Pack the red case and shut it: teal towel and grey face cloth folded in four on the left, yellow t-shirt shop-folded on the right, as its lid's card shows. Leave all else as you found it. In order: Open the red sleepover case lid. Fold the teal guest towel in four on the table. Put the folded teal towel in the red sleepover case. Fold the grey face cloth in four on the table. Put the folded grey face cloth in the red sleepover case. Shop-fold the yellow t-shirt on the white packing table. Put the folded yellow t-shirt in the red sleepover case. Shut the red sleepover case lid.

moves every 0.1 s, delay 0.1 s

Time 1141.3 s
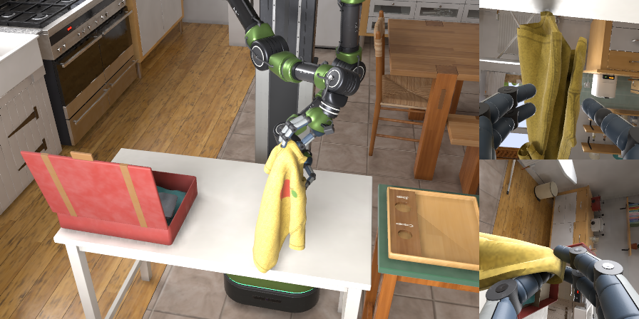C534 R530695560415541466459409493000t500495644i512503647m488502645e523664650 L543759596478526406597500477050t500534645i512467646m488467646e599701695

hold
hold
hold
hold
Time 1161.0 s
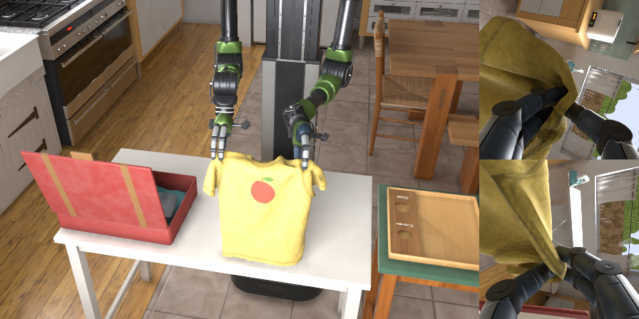C534 R481715573487541410491409459000t500495644i512502647m488503646e488696700 L545715558498541409513410459000t500506645i512497645m488496647e587700690

R505524525504500499500 L506525525504500500500
R506523526504499499500 L507523526504500500500
R506522528504499500500 L507522527504500500500
R506521528504500500500 L508521528504500500500
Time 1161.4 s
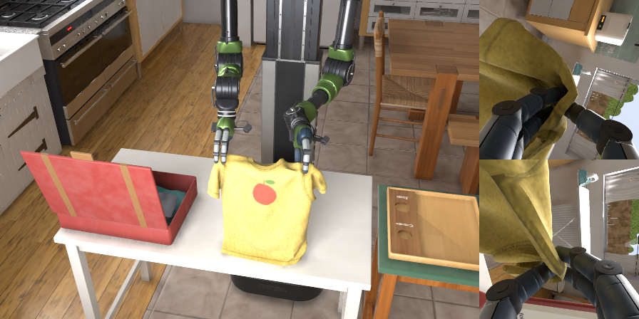C534 R483723581487545412490411456000t500495644i512502647m488503646e489698706 L547723566498545411513412455000t500506645i512497645m488496647e590701696

R506521529504500500500 L507521528504500500500
R506521529504500499500 L507521528504500500500
R506521528504500499500 L507521528504500499500
R506521528504500499500 L507521528504500499500
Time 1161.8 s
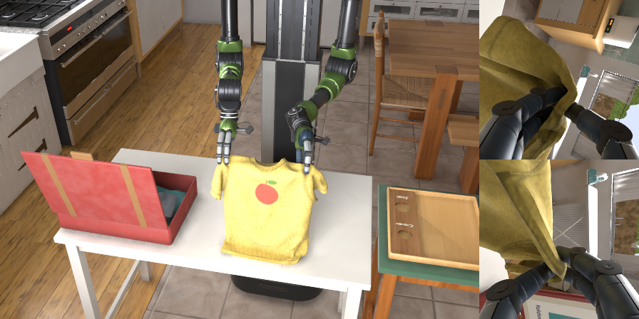C534 R485730590488549414490413452000t500496644i512502647m488503646e489700715 L549730575498549413513414451000t500506645i512497645m488496647e595701703

R506522528504500499500 L507522528504500499500
R506522528504500500500 L507523528504500500500
R506523527504500500500 L507523527504500500500
R506523527504500500500 L507523527504500500500
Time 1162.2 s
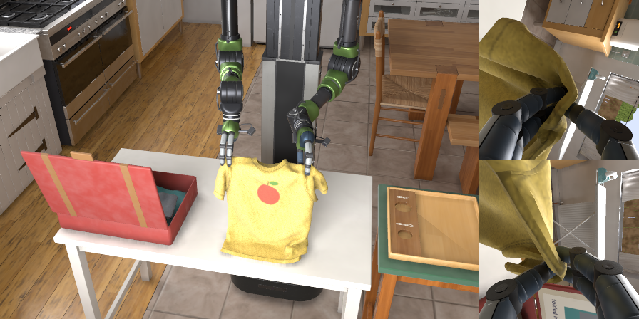C534 R487736597488553416489415448000t500496644i512502647m488503646e489701720 L551736582498552415513416448000t500506645i512497645m488496647e597701707

R506523527504500499500 L507523526504500500500
R506523527504500499500 L506524526504500500500
R506523526504500499500 L506524526504500500500
R506523526504500499500 L507524526504500500500
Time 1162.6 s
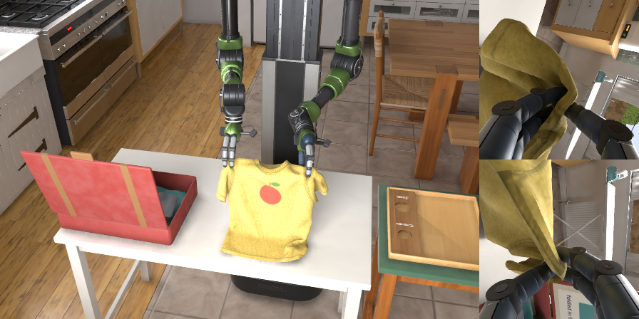C534 R488744605488556418488417445000t500496644i512502647m488503646e489701727 L553744590498556417513418444000t500506645i512497645m488496647e601701711

R506524526504500499500 L507524526504500500500
R506524526504499500500 L507523526504500500500
R506524527504499500500 L507523526504500500500
R506524526504500500500 L507523526504500500500
